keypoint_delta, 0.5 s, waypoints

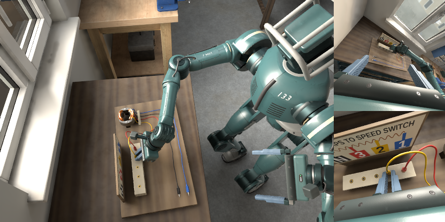R -166 995 403, -56 82 -9, -16 -1 99, 11. L 221 700 224, -85 48 22, -1 -43 90, 110. Base. Camera 1062, -4 85 53, 100 5 0

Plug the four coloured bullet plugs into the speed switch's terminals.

R502498501502500483498500513 L500501500 B500500500
